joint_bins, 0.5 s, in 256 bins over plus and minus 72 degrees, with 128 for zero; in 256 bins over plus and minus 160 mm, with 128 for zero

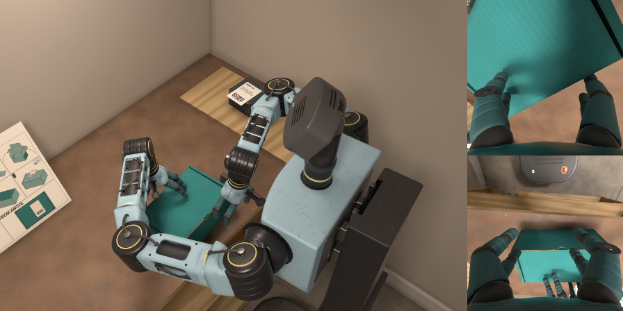R joints 74 25 -87 134 69 -99 18, 290 -31 154, 14 -1 -99, 3 100 0, 81, tips 19 -48 131, 19 49 131, -19 49 131, -19 -49 131. L joints 72 17 -79 73 84 -88 -78, 501 27 110, -14 -16 -98, 65 73 -21, 112, tips 19 66 132, 19 -64 132, -19 -66 131, -19 66 131. Torso joints 704. Base. Camera -171 674 1311, 37 -56 -74, -83 -56 2

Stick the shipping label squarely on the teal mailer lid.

128 145 134 136 136 129 119 185 128 128 128 128 128 128 128 128 128 128 128 128 135 136 140 131 141 114 126 239 128 124 127 128 130 127 128 133 128 128 123 128 128 128 128 128
